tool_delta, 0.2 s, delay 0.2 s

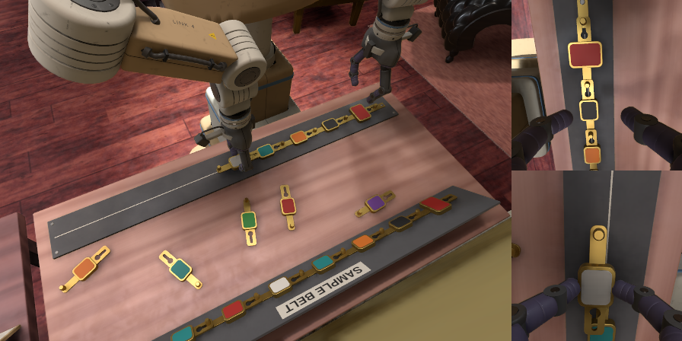R -35 603 388, 0 100 0, -44 0 90, 27, tips 0 -23 145, 0 21 146. L 256 509 524, 0 100 0, 43 0 -90, 43, tips 0 30 146, 0 -30 146. Base. Camera 644, 1 86 51, 100 -1 0

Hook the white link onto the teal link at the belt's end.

R500509510500500500485t500523491i500467484 L500500500500500500499t500500500i500500500 B500500500
